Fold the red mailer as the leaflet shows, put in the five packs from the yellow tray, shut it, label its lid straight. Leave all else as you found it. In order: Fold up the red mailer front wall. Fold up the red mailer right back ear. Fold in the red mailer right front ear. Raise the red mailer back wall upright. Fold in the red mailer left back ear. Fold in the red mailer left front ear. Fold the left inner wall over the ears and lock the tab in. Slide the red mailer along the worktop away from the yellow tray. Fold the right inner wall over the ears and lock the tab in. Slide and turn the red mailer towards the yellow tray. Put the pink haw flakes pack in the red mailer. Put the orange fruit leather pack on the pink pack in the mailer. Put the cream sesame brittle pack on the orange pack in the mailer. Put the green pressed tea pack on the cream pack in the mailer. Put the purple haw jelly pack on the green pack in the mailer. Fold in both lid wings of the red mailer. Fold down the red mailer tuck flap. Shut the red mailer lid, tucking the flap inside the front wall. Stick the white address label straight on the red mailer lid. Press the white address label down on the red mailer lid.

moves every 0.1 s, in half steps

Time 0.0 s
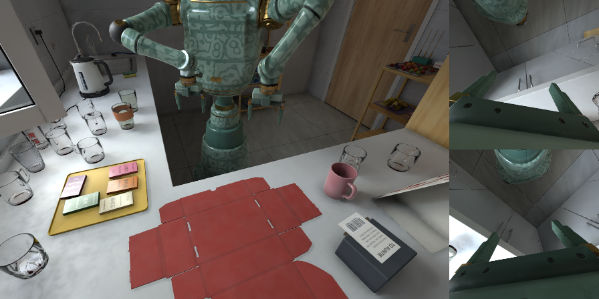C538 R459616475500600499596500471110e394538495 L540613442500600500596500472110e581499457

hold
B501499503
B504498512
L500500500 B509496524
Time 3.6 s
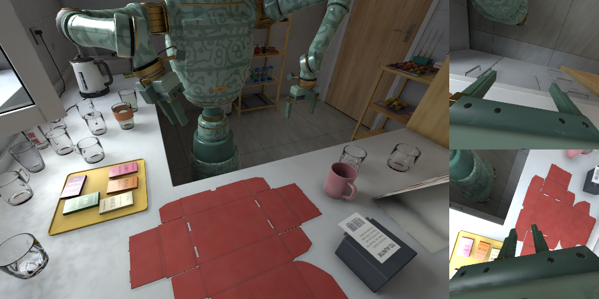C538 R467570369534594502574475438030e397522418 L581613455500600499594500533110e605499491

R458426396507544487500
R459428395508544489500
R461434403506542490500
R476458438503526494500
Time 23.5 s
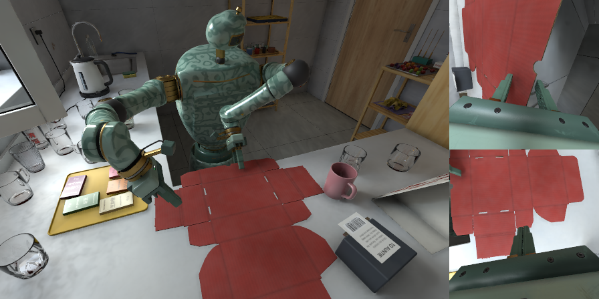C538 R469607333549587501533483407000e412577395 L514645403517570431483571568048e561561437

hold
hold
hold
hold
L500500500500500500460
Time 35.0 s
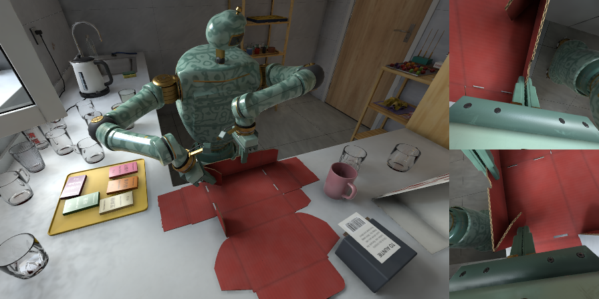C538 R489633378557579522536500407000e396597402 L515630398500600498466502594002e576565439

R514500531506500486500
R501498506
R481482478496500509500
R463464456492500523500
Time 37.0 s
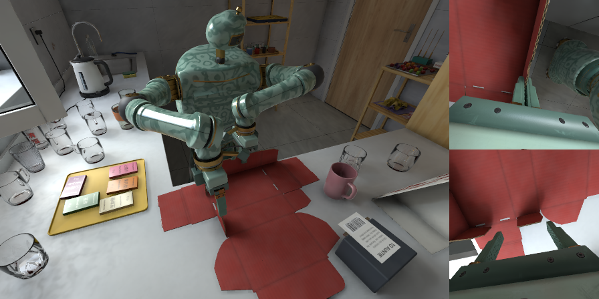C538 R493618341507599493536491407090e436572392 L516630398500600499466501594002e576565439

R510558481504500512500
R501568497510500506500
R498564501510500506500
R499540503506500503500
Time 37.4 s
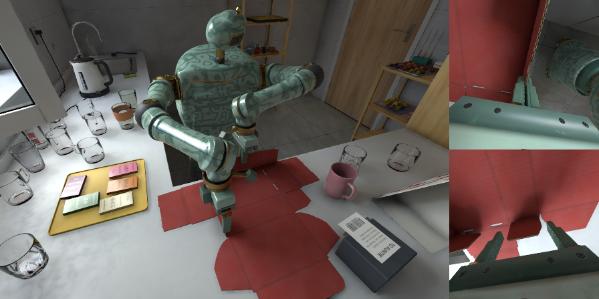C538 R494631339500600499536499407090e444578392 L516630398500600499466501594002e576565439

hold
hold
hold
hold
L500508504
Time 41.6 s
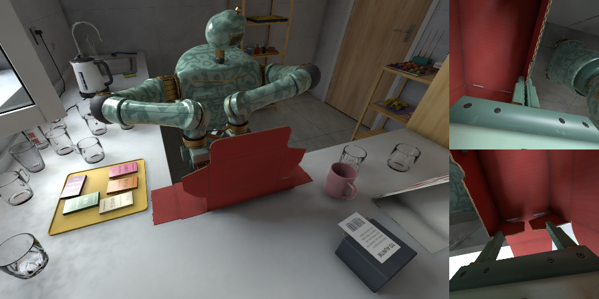C538 R479622372501600497534497406088e410573396 L510630402500600498468502595002e573565438

R506526549505498502500 L508502548505496502500
R504526546 L504502546
R502526542504498500500 L503502539505496502500
R500526530 L503502528
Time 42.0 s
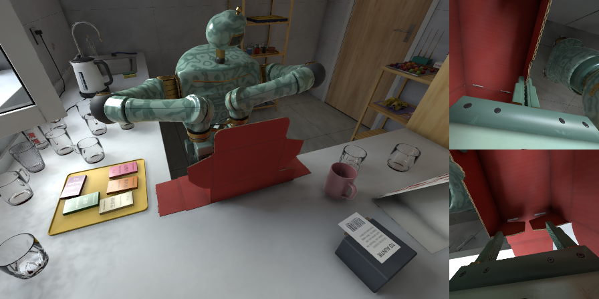C538 R480622380501600498535498407088e410573397 L511630411500600497466503594003e577564440

hold
hold
hold
R504524507 L498502501504500500521
R510522506 L498496501
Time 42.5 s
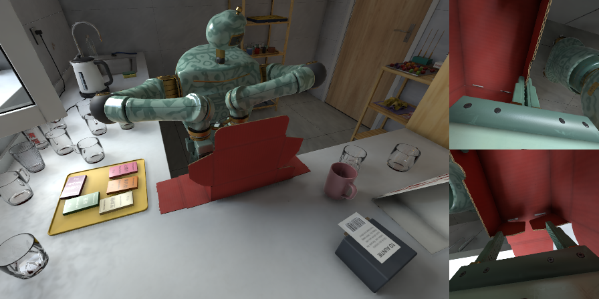C538 R481622382501600499536498407089e410573397 L511630412500600497467503594008e578564440

L508472502505502502500
R504522500501500502500 L519444501503504501500
L523434501503506501500
L523436501
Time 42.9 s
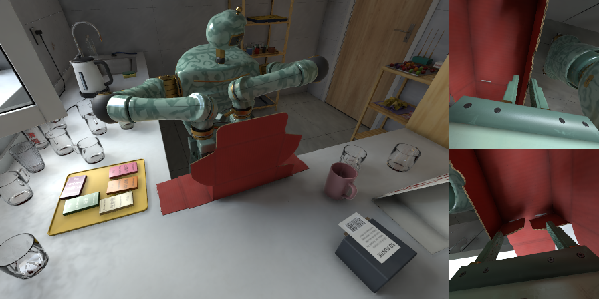C538 R482622383500600499536499407089e412573396 L514621413500600499469501595024e580559443

L514460501500502500500
L506486499
L501500497
hold
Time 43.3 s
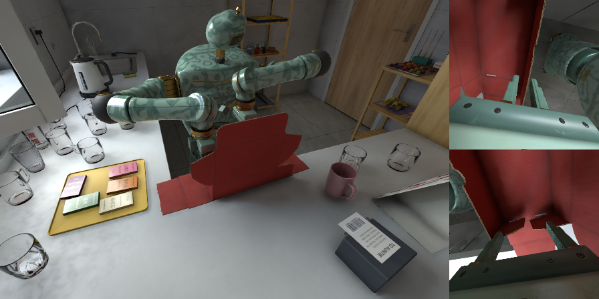C538 R482622383500600499536499407089e412573396 L516615413500600499470501595024e581556445

hold
hold
L501502497
L502504495
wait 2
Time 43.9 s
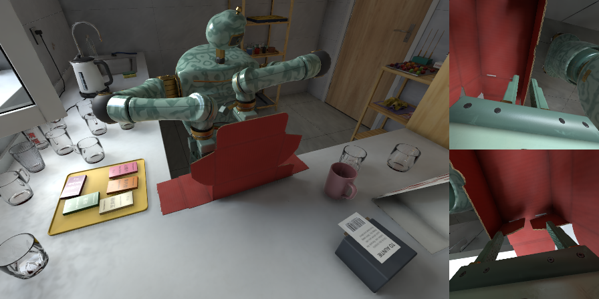C538 R482622383500600499536499407089e412573396 L516616413500600499470501595024e581556445

hold
L533510494483518498476
L570518490464538497500
L587520489455546497500
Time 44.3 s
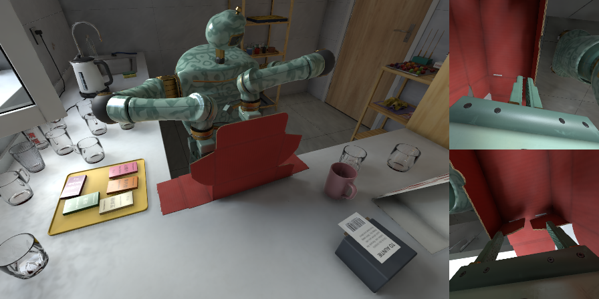C538 R482622383500600499536499407089e412573396 L523617412500599487483513598000e589556449

L585520489454546495500
L582518488454544495500
L581518490455544497500
L579520491457544496500
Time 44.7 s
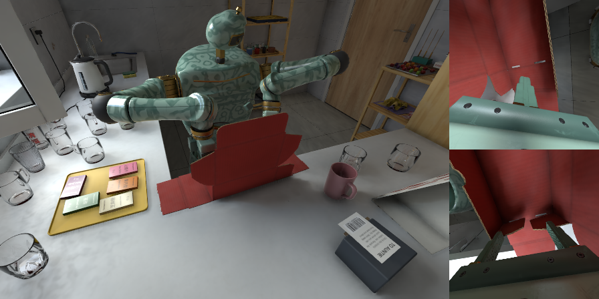C538 R482622383500600499536499407089e412573396 L541621410493589455515546588000e610562466

L578524485459542495500
L577536470468532495500
L570548453478520498500
L555548438491510500500
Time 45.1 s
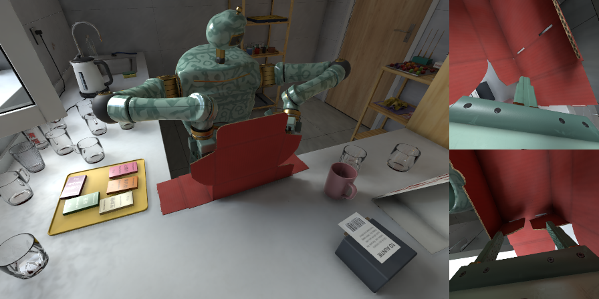C538 R482622383500600499536499407089e412573396 L557629404482576438536564568000e622575483

L545542431
L533530426
L523520429500498500500
L497510440
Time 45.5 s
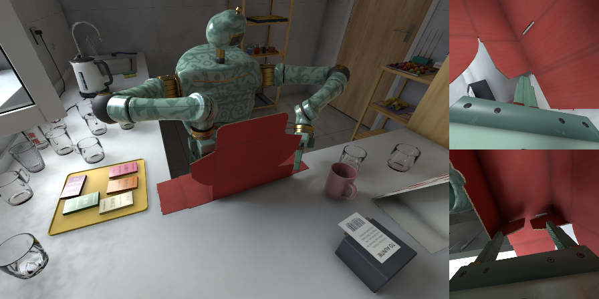C538 R482622383500600499536499407089e412573396 L565635389481575437537565566000e621579478

L474508455
L474504473
L488502491
hold
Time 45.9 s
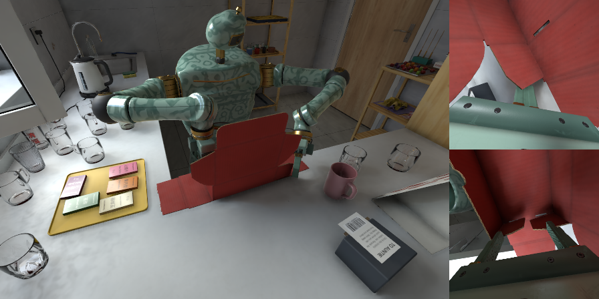C538 R482622383500600499536499407089e412573396 L561636384481575437537565567000e618580472

hold
hold
hold
L486498517
L472496536
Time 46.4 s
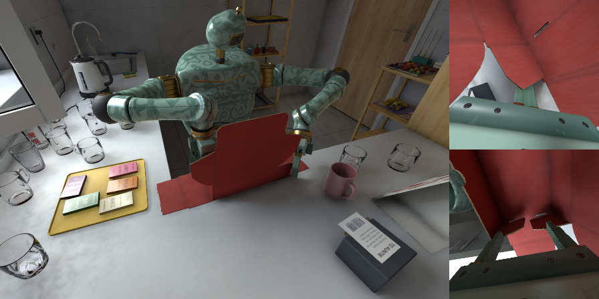C538 R482622383500600499536499407089e412573396 L560636385481575437537565567000e618580472

L462496543502500499500e497486499
L458496541504498495500
L454496534505498493500
L449494527507498492500
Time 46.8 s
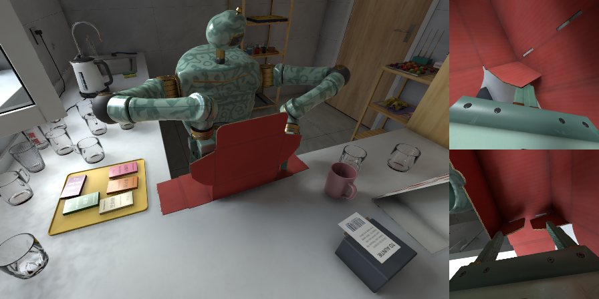C538 R482622383500600499536499407089e412573396 L552635394484577438538563568000e617576471

L446496518509498491500
L446498509510498490500
L446500497510498490500
L447502485510498490500
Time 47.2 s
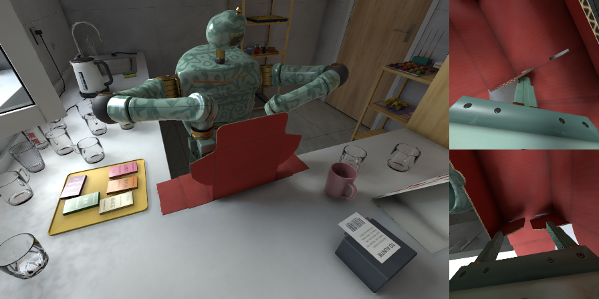C538 R482622383500600499536499407089e412573396 L541634396491582443541555573000e608571460

L450502475510496490500
L456500465512496489500
L466500457512498489500
L474500455510498490500
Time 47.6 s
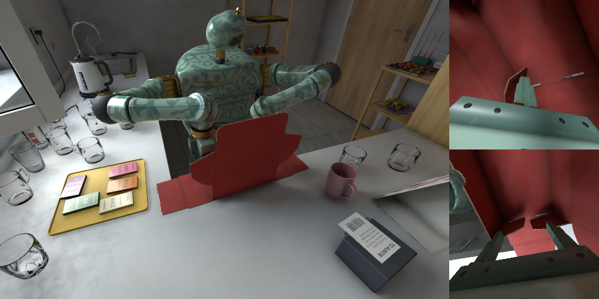C538 R482622383500600499536499407089e412573396 L531634390499587450543545578000e595568448

L486500469
L495500487501500497500
hold
hold
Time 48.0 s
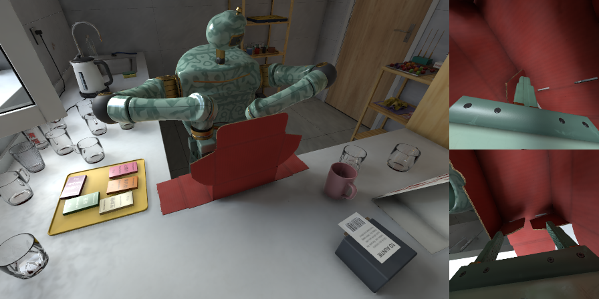C538 R482622383500600499536499407089e412573396 L529634386502588452544542579000e590567445

hold
L513486536
L523468576503502501500
L526458591513514500500
